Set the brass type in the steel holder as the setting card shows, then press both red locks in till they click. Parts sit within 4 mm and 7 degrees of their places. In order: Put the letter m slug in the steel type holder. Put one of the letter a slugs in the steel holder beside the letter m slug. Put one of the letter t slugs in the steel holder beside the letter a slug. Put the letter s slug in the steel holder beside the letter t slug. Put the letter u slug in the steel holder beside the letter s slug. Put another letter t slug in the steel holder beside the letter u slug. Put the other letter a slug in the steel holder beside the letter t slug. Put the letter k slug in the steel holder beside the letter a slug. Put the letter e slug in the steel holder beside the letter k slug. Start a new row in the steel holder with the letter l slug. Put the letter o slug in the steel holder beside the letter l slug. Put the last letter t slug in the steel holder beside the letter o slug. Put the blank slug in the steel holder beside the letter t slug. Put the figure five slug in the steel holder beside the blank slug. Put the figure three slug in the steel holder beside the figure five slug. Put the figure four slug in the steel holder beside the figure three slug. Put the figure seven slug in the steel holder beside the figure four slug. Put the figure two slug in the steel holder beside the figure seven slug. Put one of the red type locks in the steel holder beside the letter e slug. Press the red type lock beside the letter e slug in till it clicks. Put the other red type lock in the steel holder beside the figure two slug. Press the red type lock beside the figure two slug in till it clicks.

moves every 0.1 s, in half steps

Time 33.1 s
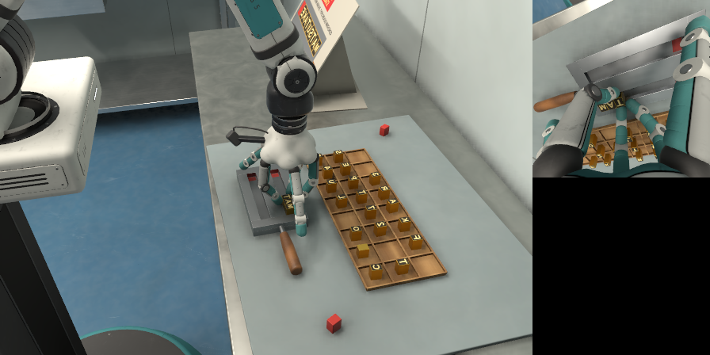C538 R503651431496600498588505548018t500482647i610465632m509513646r490514647l392465632e455501423

Rm502502500r499501500
Rt500496500m502503500r498503500
Rt500498499i501500500l499500499
Ri502499498l497499498
hold
Rt500501500i502499498
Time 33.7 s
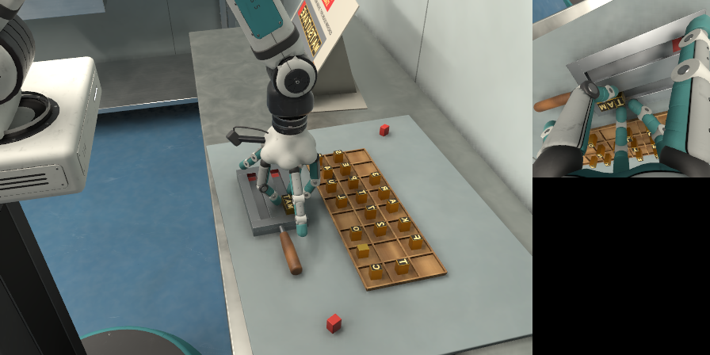C538 R503651431496600498588505548024t500479647i611464631m511516646r488517647l388464630e455501423

Rl499499499
hold
R499494499r500500499l499500499
R497480497l499500499
R499466499
R503466506
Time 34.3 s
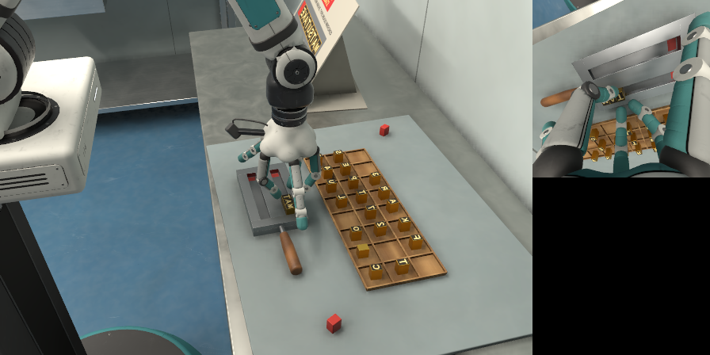C538 R504647432496600498588504548024t500480647i612464630m511516646r488516646l387463629e452499423

R513476518500502500500
R533488541
R550496563500502500500
R562498580
R569498590500502500500
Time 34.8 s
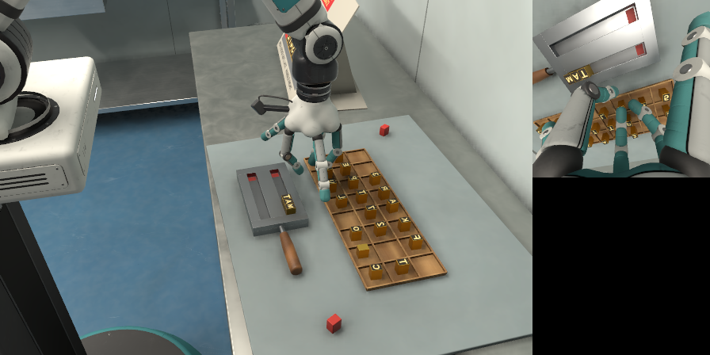C538 R517644448496600497589505546024t500480647i612464630m511516646r488516646l387463629e455503429

R569498592501504499500
R566500587
R555506570501502499500
R539514549
R520518525
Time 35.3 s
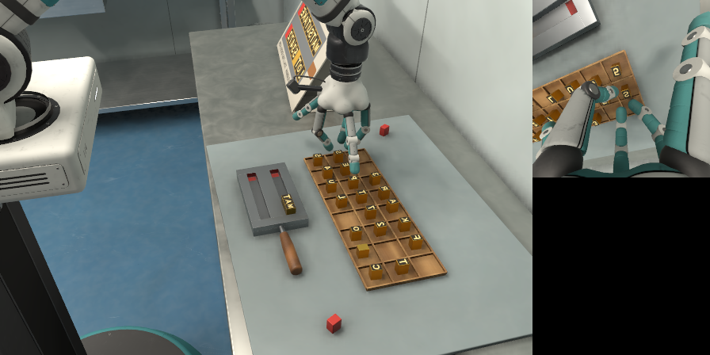C538 R532647467496600497590505544024t500480647i612464630m511516646r488516646l387463629e464515440

R506516506
hold
R497500497
R499498499
hold
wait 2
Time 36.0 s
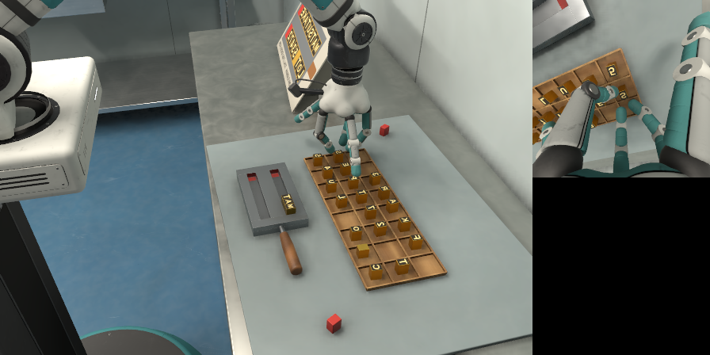C538 R532649468496600498590504544024t500480647i612464630m511516646r488516646l387463629e465517440

R499506504500502500500
R497514511
R497520509500502500500
R499518501t500502500m499499500r500499500
R499512496t500505500m498496500r502497500
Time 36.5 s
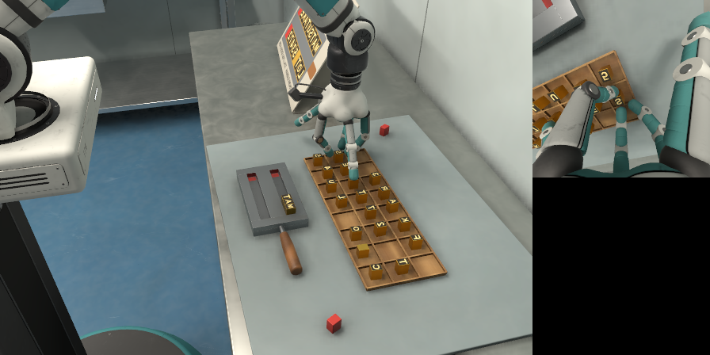C538 R532653470496600498590505543024t500480647i612464630m511516646r488516646l387463629e466520442

R499506496t500505500
Rt500506500m497496500r503497500
Rt500502500m497496500r500501500
Rt500502499m499500500r500499500
Ri499500500m500500499r501498499l502501502
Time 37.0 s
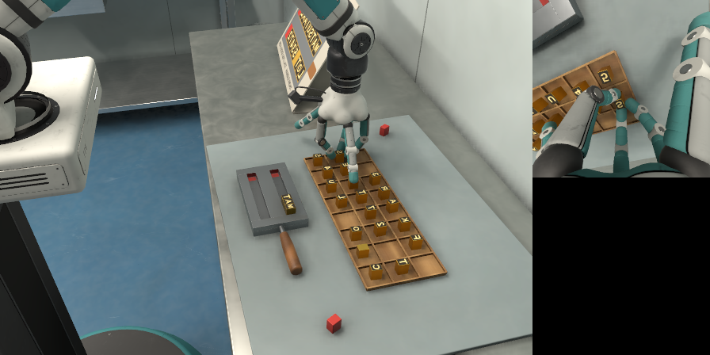C538 R532654469496600498590504543016t500485647i612464630m509511647r489515647l387463629e467520442

R499496499i499500501l503501503
R499478499
R497458497l503501502
R493442490i500500499l502501502
R484438479500498500500
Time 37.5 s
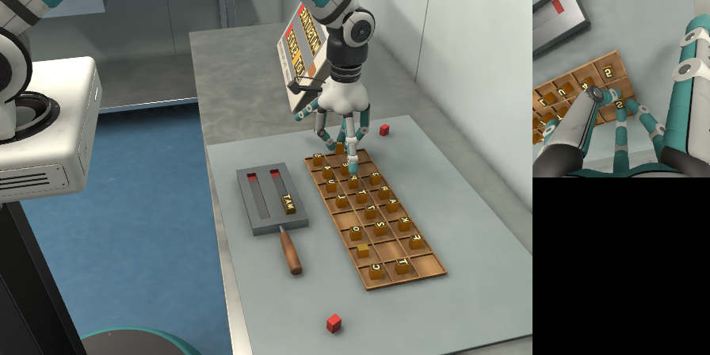C538 R532646469496600498590504543016t500485647i610464632m509512646r489515647l391465633e463515441

R463458458
R444482437501496501500i499500501
R431494419501494501500
R424498409500494500500
R421498409
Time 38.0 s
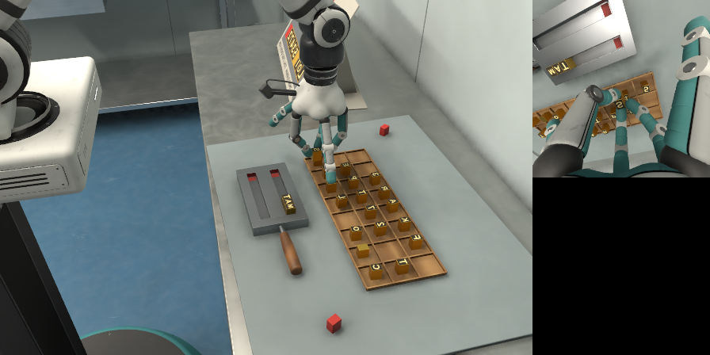C538 R516641451496600498588504547016t500485647i609465633m509512646r489515647l391465633e454502431

R425498416499496501500
R441504434499496501500
R460512452500496500500
R478518473
R493520490499500501500
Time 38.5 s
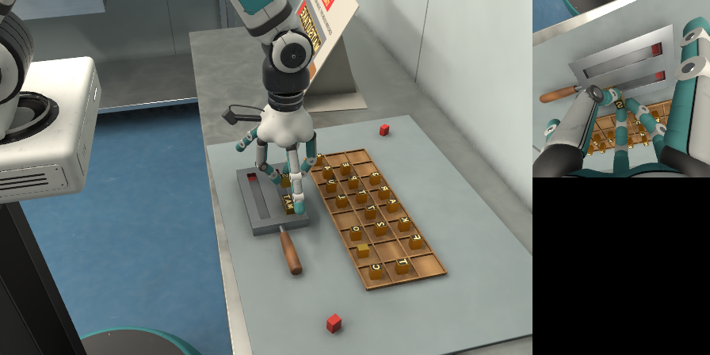C538 R502643436497600499587504549016t500485647i608465633m509512646r489515647l391465633e448496424

R497512497
hold
R499498499
hold
hold
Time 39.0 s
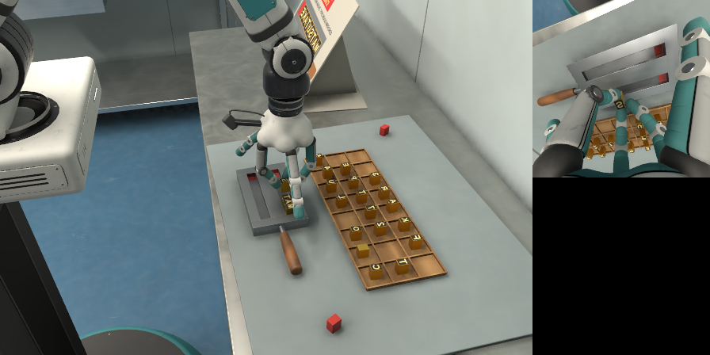C538 R502645436496600498587505549016t500485647i608465633m509512646r489515647l391465633e450498425

hold
R497500497
R499502496
R499506496
R499508496
R499510496
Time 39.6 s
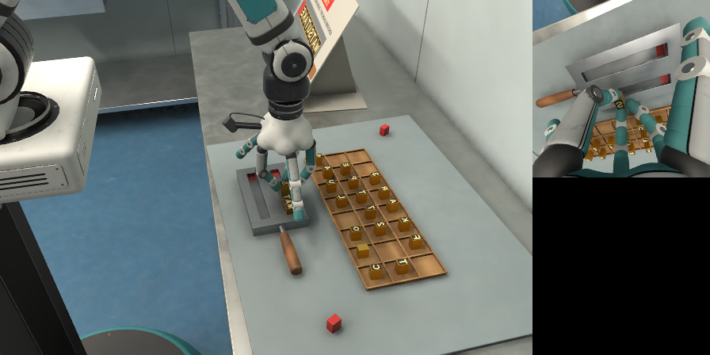C538 R502647435496600498587505549016t500485647i608465633m509512646r489515647l391465633e451498425

R500512494
R500514494
R499514496
R497512497
R497508497
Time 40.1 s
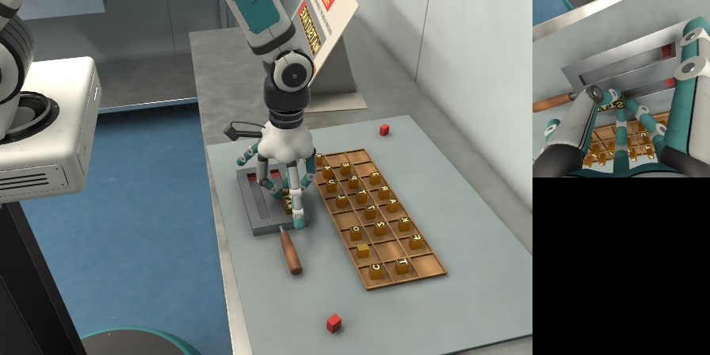C538 R502651435496600498587505549016t500485647i608465633m509512646r489515647l391465633e454501425

R500504497
hold
hold
R499498499
R499496499t500501500r500499500
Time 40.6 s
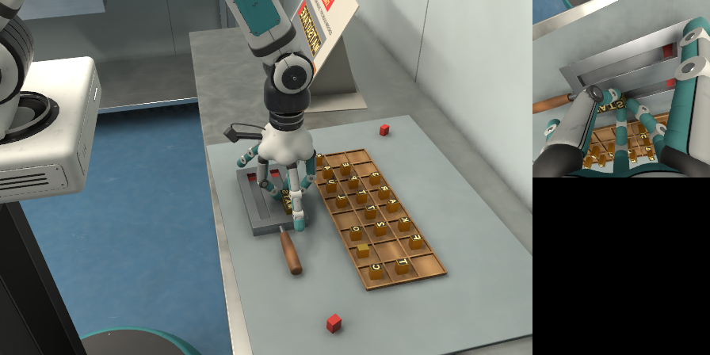C538 R502652435496600498587505549016t500485647i608465633m509512646r490515647l391465633e454501425

Rt500499500r500501500
Rm501501500
Rt500499500r499501500
Rt500499500m501502500r499501500
Rt500497500m502503500r498503500
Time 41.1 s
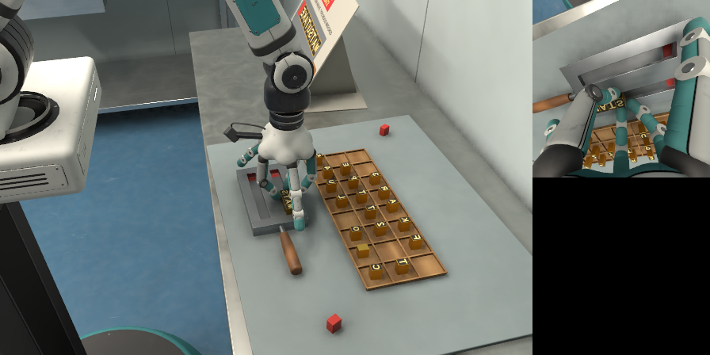C538 R502651435496600498587505549019t500483647i608465633m510513646r489516647l391465633e454501425

R497484497r499502500
R499466499t500497500i501500499r499500500l499500499
R506464500500502500500i503499498r500499500l497499498
R516474504i503499497m500501501l497499497
R543486514500502500500i503499497l497499497
